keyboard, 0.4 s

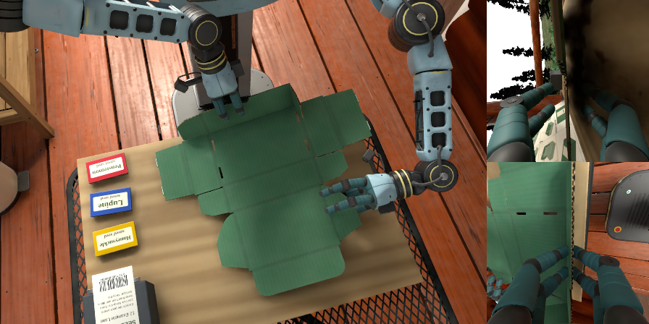R -21 729 440, 27 93 -25, -18 31 93, 0, tips 19 -4 130, 19 8 130, -19 8 130, -19 -4 130. L 184 756 231, -95 22 -22, 21 98 6, 40, tips 18 28 131, 19 -28 131, -19 -28 131, -19 28 131. Base. Camera 1560, 0 92 40, 100 0 0

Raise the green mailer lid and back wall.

R> a1 f2 w2 e1 L> s1 k1 e1 x18 thumb 0 -7 0 index 0 7 0 middle 0 6 0 ring 0 -6 0
